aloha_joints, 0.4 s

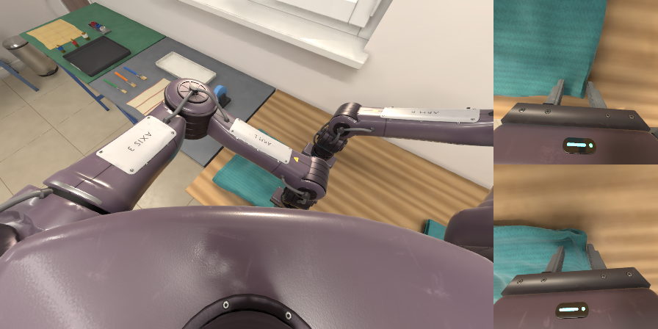R joints 94 51 -124 109 -60 -8 -1, 408 -242 48, 0 0 -100, -56 -83 0, 44. L joints 80 -17 -112 95 -72 -11 168, 238 -128 47, 0 0 -100, -56 -83 0, 44. Torso joints 756. Base. Camera 117 0 666, 44 2 -90, 4 -100 0
[1.398, -0.289, -1.950, 1.663, -1.254, -0.199, 2.931, 0.40, 1.632, 0.889, -2.161, 1.906, -1.041, -0.140, -0.010, 0.40, 0.756, 0.000, 0.000, 0.000]

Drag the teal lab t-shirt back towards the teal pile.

[1.440, -0.257, -1.892, 1.724, -1.302, -0.172, 2.957, 0.40, 1.679, 0.896, -2.128, 1.940, -1.104, -0.108, 0.024, 0.40, 0.756, 0.000, 0.000, 0.000]
